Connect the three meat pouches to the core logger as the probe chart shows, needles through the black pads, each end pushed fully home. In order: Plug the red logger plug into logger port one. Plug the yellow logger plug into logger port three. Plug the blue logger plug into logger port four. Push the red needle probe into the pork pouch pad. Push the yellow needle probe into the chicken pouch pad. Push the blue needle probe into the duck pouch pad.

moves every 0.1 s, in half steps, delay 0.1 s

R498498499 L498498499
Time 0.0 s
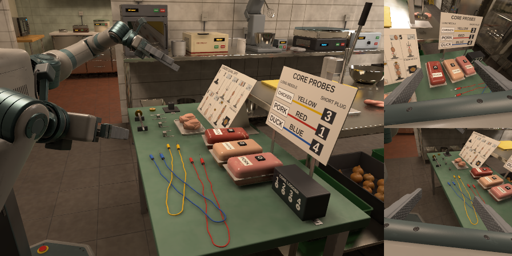C522 R447560407511546588599505485128e402596310 L486545537585545474490465407128e373538614

B500500505
B500500519
B500500536
B500500550
B500500559
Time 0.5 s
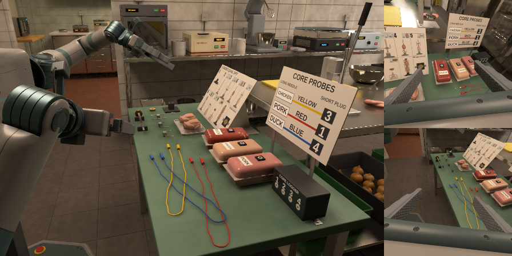C522 R450560417503546589600506494128e416596316 L477545550588545482499465406128e357538617

B500500563
B500500561
B500500552
B500500538
B500500521
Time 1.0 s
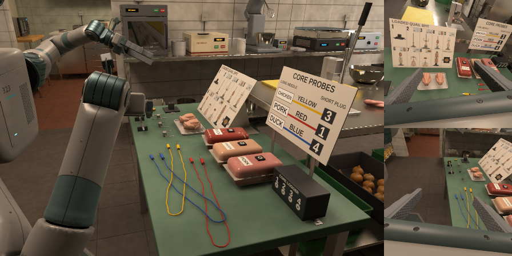C522 R455560440485546588599506514128e441596334 L454545576589545500518465408128e323538617

hold
hold
hold
hold
R500500500500500500460
R509510510500500500460
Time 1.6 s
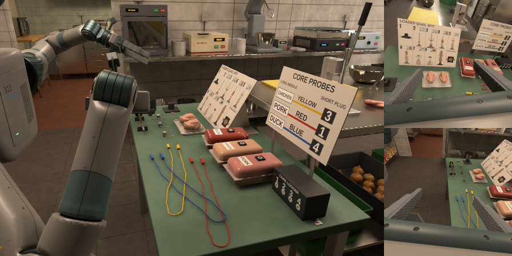C522 R455560442484546587599506515128e442596335 L453545577589545501519465408128e321538616

R521524523498500499460
R540550549489498497500
R560570571479498493500
R577586587473496491500
R585594591466496488460
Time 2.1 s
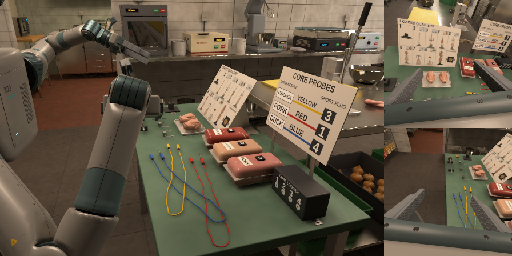C522 R463570451483553583598505517088e449597346 L453545577589545501519465408128e322538616

R590598590464496489460
R594598587461496488460
R597598584463496487481
R597600582463496485500
R596602578463498487500
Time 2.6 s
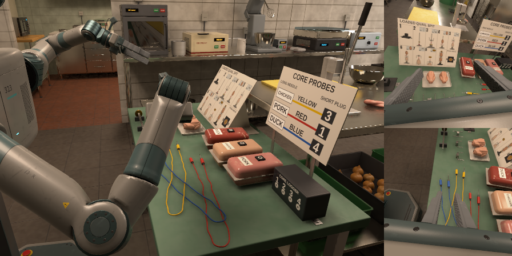C522 R484592471484574565598503521030e462591370 L453545577589545501519465408128e322538616

R593602576463498487500
R581596571470498489500
R567586563479498491500e513490594
R539568545490500492500e501508564
R518548528
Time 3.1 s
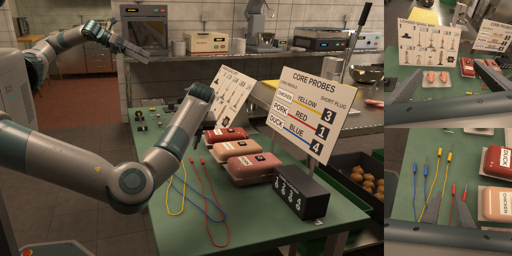C522 R502614488487588547597502523030e467587392 L453546577589545501519465408128e322538616

R503526512499502496500
hold
hold
hold
hold
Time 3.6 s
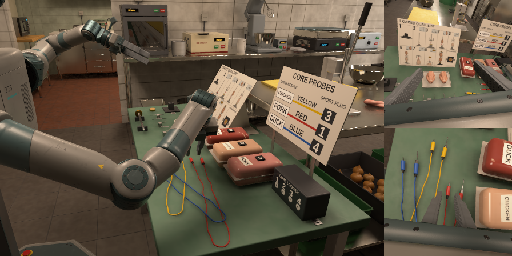C522 R503619491489588546597500523030e466589393 L453545577589545501519465408128e322538616

hold
R498496499
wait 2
R497508503
R496520507
R494536516
R493544521
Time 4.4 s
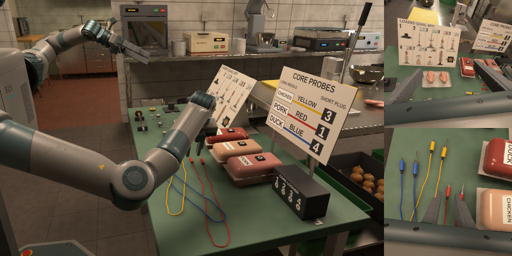C522 R503622492490588546597500523030e466590394 L453545577589545501519465408128e322538616

R494546522
R495540518
R497528511
R497518505
hold
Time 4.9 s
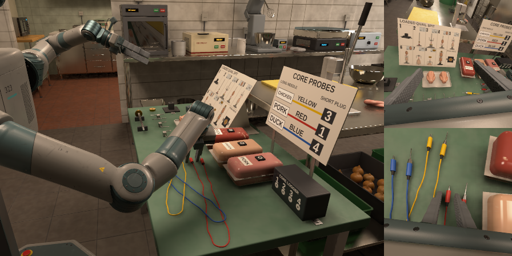C522 R502630496489588546597500523030e464593397 L453545577589545501519465408128e322538616

hold
hold
R498504499500500500470
hold
hold
hold
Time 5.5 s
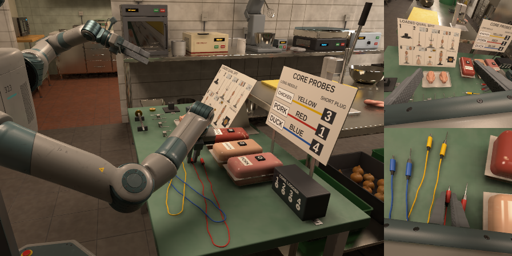C522 R502630496489588546597500523010e464593397 L453545577589545501519465408128e322538616

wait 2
R498484499
R501462496500502500500
R514426484500510500500
R530400467500522500500
R553394442500540500500e518456466
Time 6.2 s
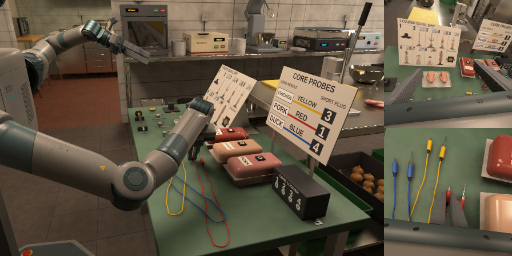C522 R504622495491588546598500519010e467589395 L453546577589545501519465408128e322538616

R572406421500558500500
R583422407500568500500
R584432397500572500500
R582440391500574500500
R580448383500574500500e499482442
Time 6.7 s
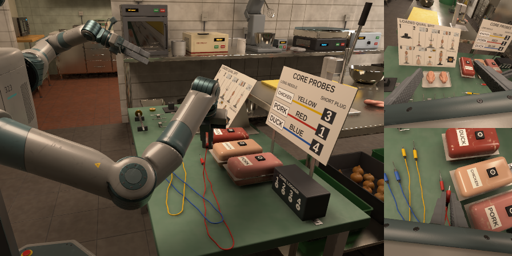C522 R520604476512588545596500473010e469581382 L453545577589545501519465408128e321538616

R577466378500574500500
R573486373499574498500
R569524378499574498500
R562560390499572498500
R560594415500572500500
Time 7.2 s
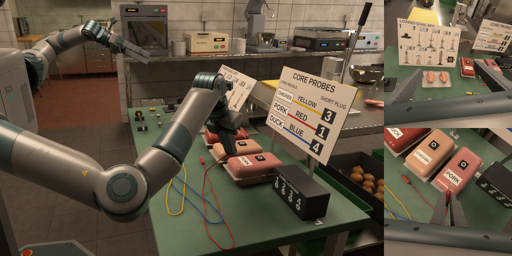C522 R537601450535588531566500425010e466582369 L453545577589545501519465408128e321538616

R563608442499568498500
R570602469498554499500
R574580490498536499500
R566546505499518498500
R550520509
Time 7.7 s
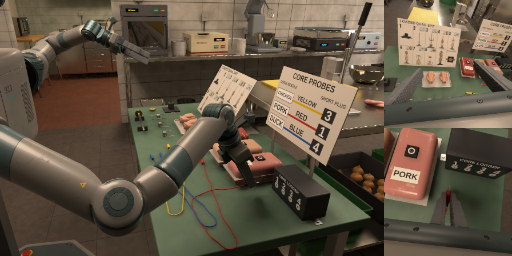C522 R553622440544589514530500404010e465588376 L453545577589545501519465408128e321538616

R529502507
hold
hold
hold
R498498499500500500500
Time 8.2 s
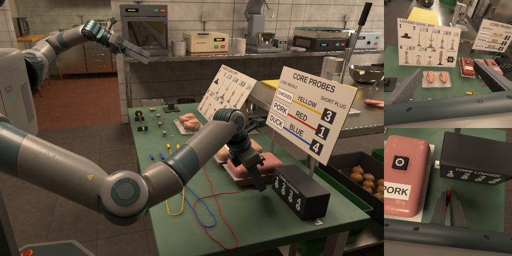C522 R558623441545588513528500404010e466587378 L453545577589545501519465408128e321538616

hold
R502498501
R511500503500502500500
R521500507
R525498508
R525498510
R525498508
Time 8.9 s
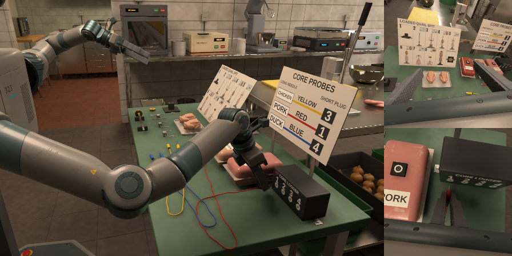C522 R562623443545589513527500404010e467585383 L453545577589545501519465408128e321538616

R524498506
R524496506
R522496504
R524498506
R520498505
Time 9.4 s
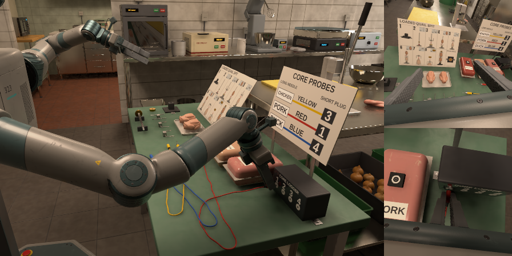C522 R567623444544589512527500404010e469581388 L452545577589545501519465408128e322538616

R518498504
hold
hold
R501498498
R495498497
R493498496
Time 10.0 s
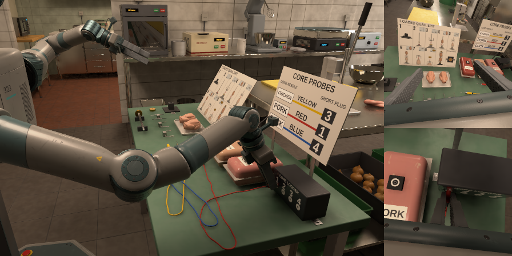C522 R568624445544589512527500404010e469581388 L453545577589545501519465408128e322538616

hold
hold
hold
hold
R494498500501500502516
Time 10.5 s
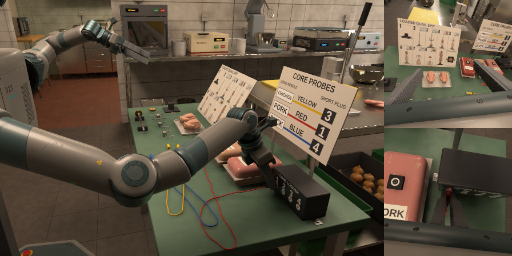C522 R568624445545588513527500404010e469582387 L453545577589545501519465408128e321538616

hold
R495496497500500500500
hold
hold
hold
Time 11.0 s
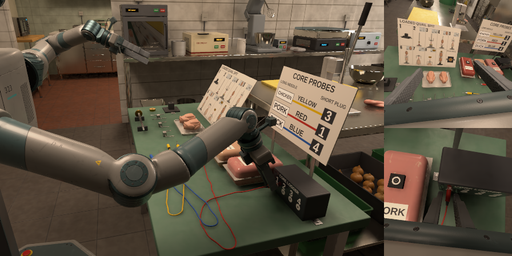C522 R567623444545588513527500404026e469582387 L453545577589545501519465408128e321538616

hold
R489482497500500500504e499502502
R478460496500498500500
R456424497500492500500
R435398503500482500500
R410396528500466500500
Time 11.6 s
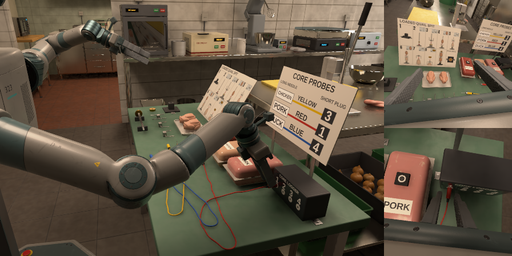C522 R562615444545588514530500405030e469581382 L453545577589545501519465408128e321538616

R395414557501450502500
R387446588501438502500
R385474605501434502500
R384498616501432502500e498520532
R385510620501430502500e497526542
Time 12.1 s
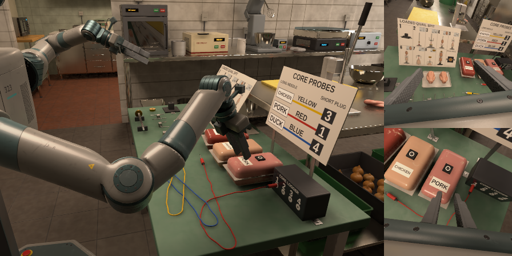C522 R539601460536588530565499424030e469581380 L453545577589545501519465408128e321538616

R385520620501430502500
R385524618501430502500
R384526616501432502500
R384526614501432502500
R383526610501432502500
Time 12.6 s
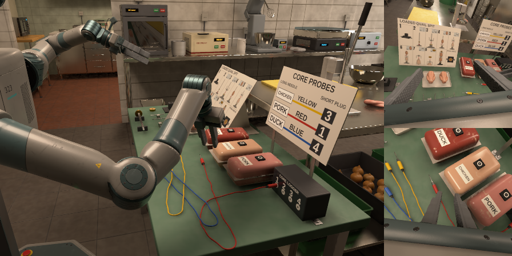C522 R514606487516589544595499467030e468585392 L453545577589545501519465408128e322538616

R382526608502434501500e492516577
R381524605502436501500e489516584
R380524601502440501500e486514587
R394524591501456502500e484514579
R413526575500472500500
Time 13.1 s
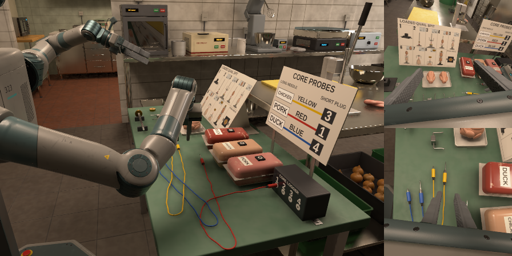C522 R488612511492588546599500516030e466588409 L453545577589545501519465408128e322538616

R442528553
R469528531
R489520513
hold
hold
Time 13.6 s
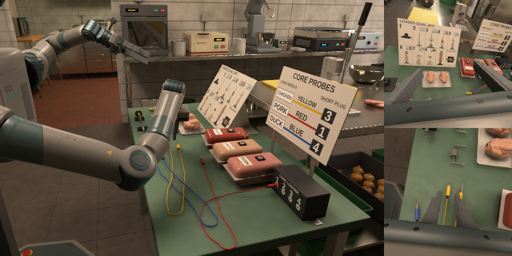C522 R478618521489589545597500524030e463591415 L453545577589545501519465408128e322538616

hold
R497508503
R496520509502500501500
R494536516
R495544520
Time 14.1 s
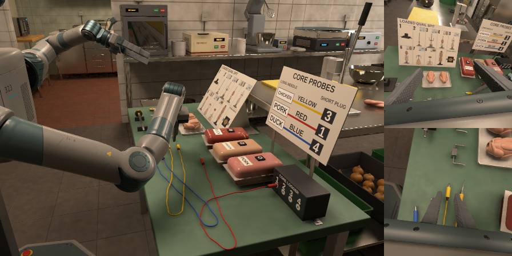C522 R478622523488588546597501524030e462593416 L453545577589545501519465408128e322538616

R493544521
R495540518
R495526512
R497514505
hold
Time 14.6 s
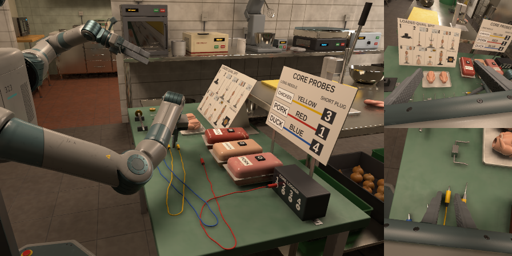C522 R477630526488588546597501524030e460596418 L453545577589545501519465408128e322538616

hold
R499500498500500500470
hold
hold
hold
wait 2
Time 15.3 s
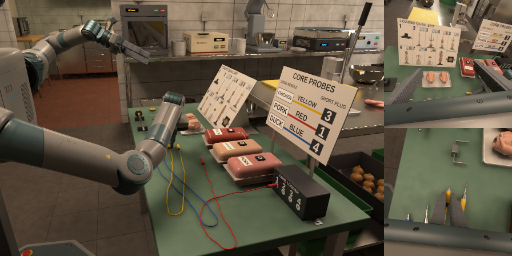C522 R477630526488588546597500524010e460596418 L453545577589545501519465408128e322538616

R498482499
R500464494
R518446476500502500500
R540442450500508500500e519476470
R567442418500522500500e521482440
R583442393500536500500e519486418
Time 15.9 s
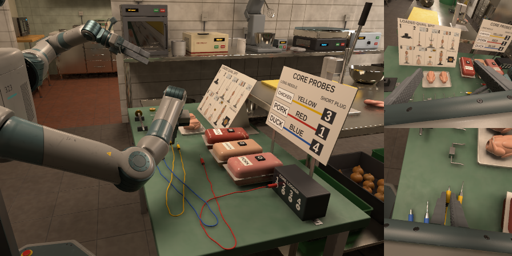C522 R482622521489588546598501521010e463592413 L453545577589545501519465408128e322538616

R591446376500550500500
R589452368500556500500
R585462363500560500500
R582466360500560500500
R581474356500560500500e494500402
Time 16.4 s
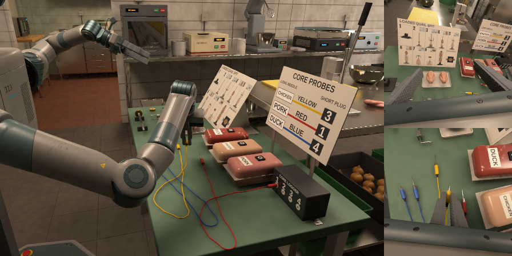C522 R502611493508588547598500482010e466590390 L453545577589545501519465408128e321538616

R578480353499560498500e490502408
R578488351499562498500e485504413
R577496349498562501500e482502416
R580506350498562501500e479504423
R583516353500562500500
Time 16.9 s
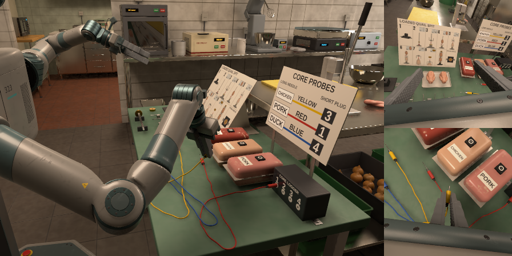C522 R520608461529588538579501439010e462590369 L453545577589545501519465408128e321538616

R591526360499562498500
R597536366499560498500
R607546380498558499500
R615552395499554498500
R619550420499542498500
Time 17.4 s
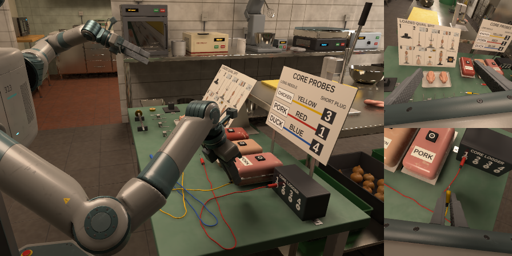C522 R541616431542588521543501410010e460591361 L453545577589545501519465408128e321538616

R612544447499528498500
R589526476
R561512496
R533500506
R512498505
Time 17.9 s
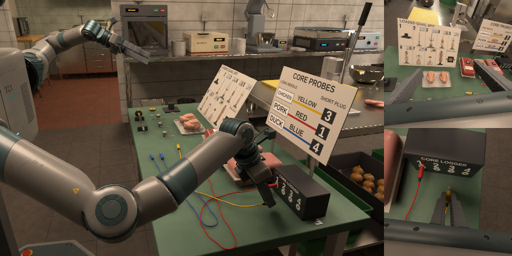C522 R562623423545588514528501404010e464587368 L453545577589545501519465408128e321538616

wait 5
R498498501
hold
R498498501
hold
hold
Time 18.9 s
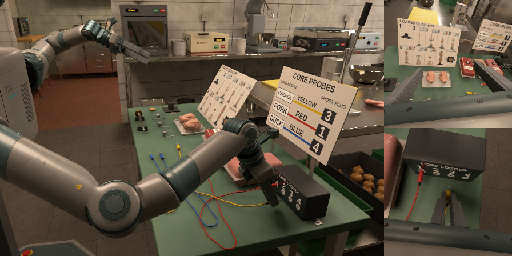C522 R563623424546588514528500404010e464587369 L453545577589545501519465408128e321538616

R508498500
R518498504
R524498506500502500500
R527498507
R526498505
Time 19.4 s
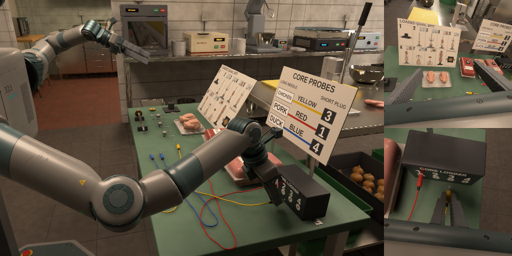C522 R567624425545588513527500404010e466585373 L453545577589545501519465408128e321538616

R526498505
R524498506
R524498506
R522496506
R522496506
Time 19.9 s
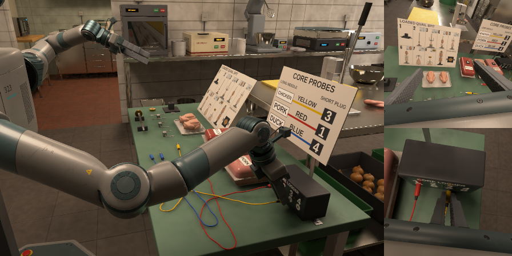C522 R572624426544589513527500404010e468581379 L452545577589545501519465408128e321538616

R520498505
hold
hold
hold
R502498499
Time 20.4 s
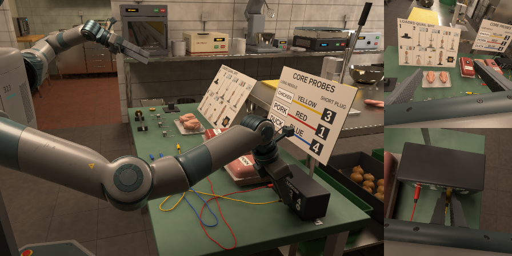C522 R573624426544589513527500404010e469580381 L452545577589545501519465408128e322538616

R495498497
R493498498
hold
hold
hold
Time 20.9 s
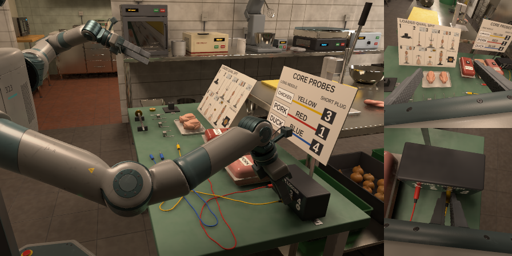C522 R573624426546588513527500404010e468581378 L453545577589545501519465408128e321538616

hold
R494496500500498500515
hold
hold
hold
hold
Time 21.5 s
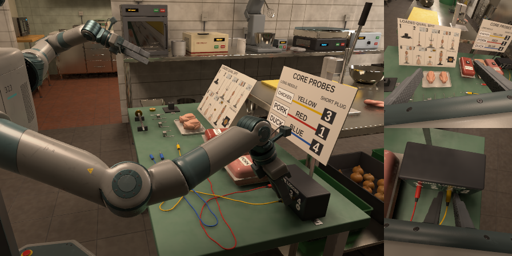C522 R572623426546588513528500404025e468581378 L453545577589545501519465408128e321538616

R499500498
hold
hold
R491482496500500500504
R479464493e499498488
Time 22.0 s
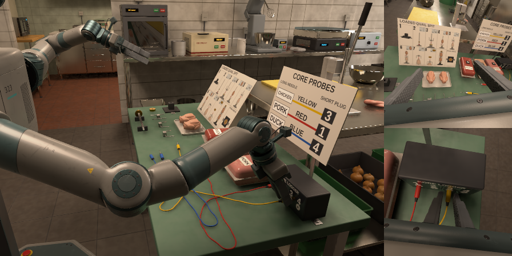C522 R572623426546588513528500404030e468581378 L453545577589545501519465408128e321538616

R454438492500496500500e494502469
R427424499500488500500
R400434521500470500500
R380456545501454502500
R369482568501442502500
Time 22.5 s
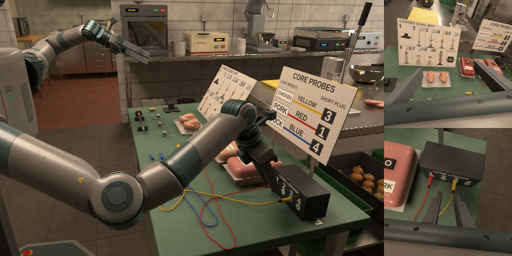C522 R556610429544588519542499409029e465584367 L453545577589545501519465408128e321538616

R369494583501436502500
R371500591501432502500
R375502596501430504500
R375502598501430504500e496522518
R374502600501430504500
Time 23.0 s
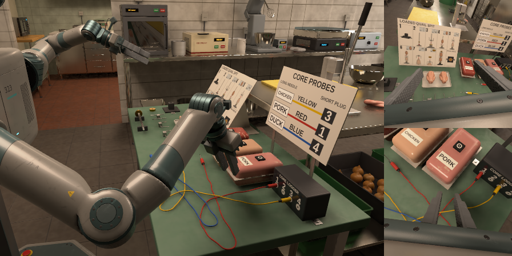C522 R528610449529588538580499440029e462589364 L453545577589545501519465408128e321538616

R373502598501430502500
R373500596501430502500
R373502596501430502500
R372502594501432502500
R372502593501432502500
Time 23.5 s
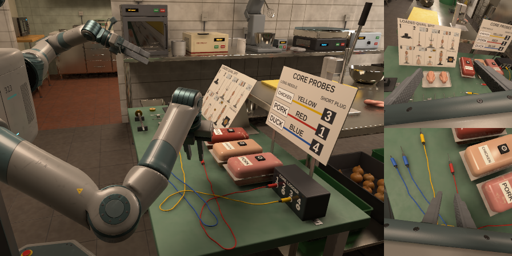C522 R500611471506588546599500489029e463591373 L453545577589545501519465408128e322538616

R373504588501432502500e507512573
R372506586501436502500
R373512584501442502500
R387518574502456501500
R407524562501472502500
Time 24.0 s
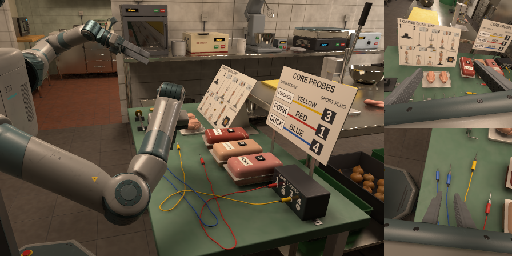C522 R473613490484588544594500535029e464594389 L453545577589545501519465408128e322538616

R439528543
R466528528500496500500
R487520512
hold
hold
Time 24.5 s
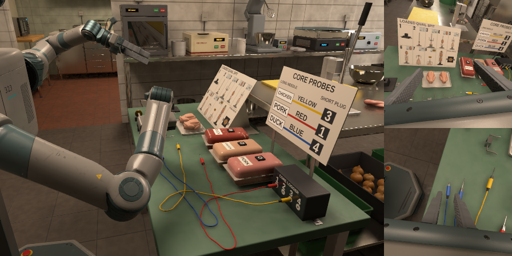C522 R465618497481588543592500540029e462598394 L453545577589545501519465408128e322538616

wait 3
R499498496
hold
R499498496
hold
hold
R497510503
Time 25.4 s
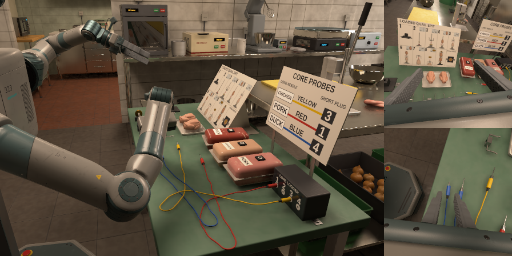C522 R465618496481588543592500540029e462598394 L453545577589545501519465408128e322538616

R494522510502498499500
R490536517
R489544522
R489546522e481530515
R490542517
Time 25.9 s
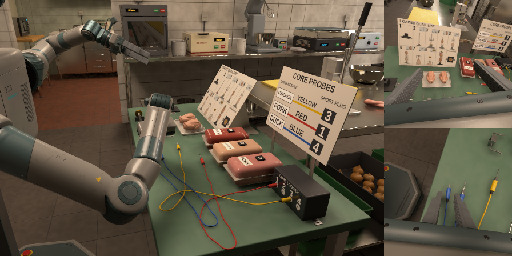C522 R463626500481588543591500541029e460602396 L453545577589545501519465408128e322538616

R492528510
R495514505
R498504501
hold
R499500498500500500470
hold
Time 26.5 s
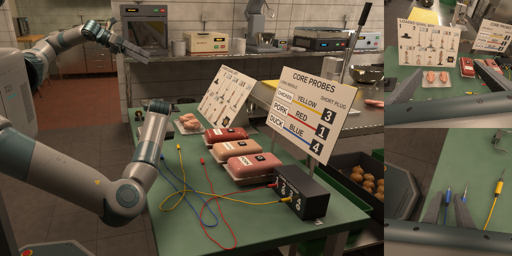C522 R462630502481588543591500541029e458604397 L453545577589545501519465408128e322538616

hold
hold
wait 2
R498482499
R501464496
R519450478502502499500
